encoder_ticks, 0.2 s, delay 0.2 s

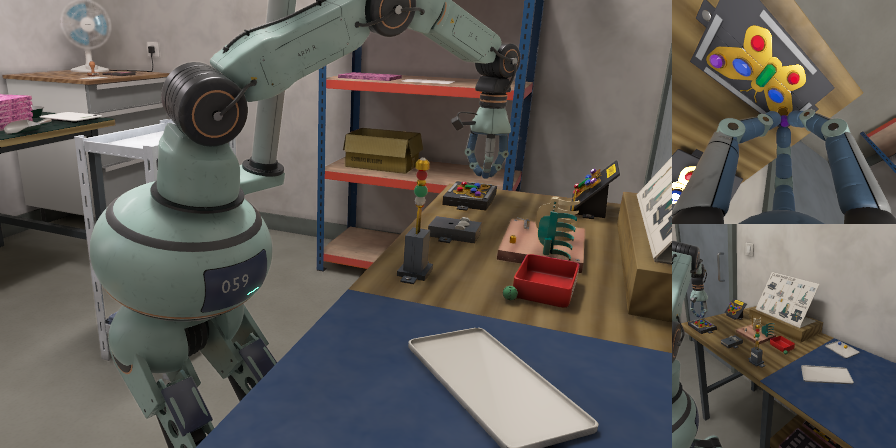R joints -70 53 57 -11 67 -46, 199 623 859, 0 0 -100, -50 87 0, 10, tips 0 -13 147, 12 7 146, -11 6 147. Torso joints 199. Base. Camera 773 -633 1172, -60 73 -32, 77 64 2
1246,2656,2694,1927,2807,1529,10,0,-13,147,12,7,146,-11,6,147,199,0,0,2048

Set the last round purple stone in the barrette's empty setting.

1252,2671,2697,1929,2794,1525,7,0,-12,146,10,6,146,-9,5,146,199,0,0,2048
